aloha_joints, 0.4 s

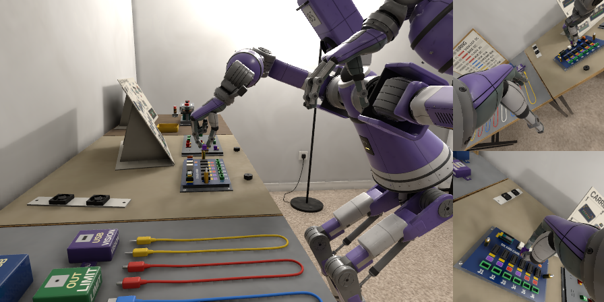R joints 146 5 -108 82 -104 70 -98, 608 83 107, 0 0 -100, 100 0 0, 2, tips 15 34 124, 16 57 126, 6 44 63, -10 42 56. L joints 148 97 -61 127 100 -100 31, 348 367 259, 0 0 -100, -100 0 0, 96, tips 15 12 123, 21 -106 124, 4 -106 125, -13 -107 122. Torso joints 281. Base. Camera 634 942 317, -10 -96 -26, -99 11 1
[2.582, 1.694, -1.072, 2.221, 1.747, -1.751, 0.548, 1.00, 0.015, 0.012, 0.123, 0.021, -0.106, 0.124, 0.004, -0.106, 0.125, -0.013, -0.107, 0.122, 2.549, 0.084, -1.881, 1.423, -1.817, 1.213, -1.716, 0.02, 0.015, 0.034, 0.124, 0.016, 0.057, 0.126, 0.006, 0.044, 0.063, -0.010, 0.042, 0.056, 0.281, 0.000, 0.000, 0.000]

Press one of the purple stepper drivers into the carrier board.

[2.578, 1.700, -1.077, 2.226, 1.746, -1.743, 0.547, 1.00, 0.015, 0.012, 0.123, 0.021, -0.106, 0.124, 0.004, -0.106, 0.125, -0.013, -0.107, 0.122, 2.368, -0.080, -1.773, 1.240, -1.973, 1.285, -1.717, 0.00, 0.016, 0.045, 0.121, 0.018, 0.045, 0.122, 0.006, 0.044, 0.063, -0.010, 0.042, 0.056, 0.283, 0.000, 0.000, 0.000]
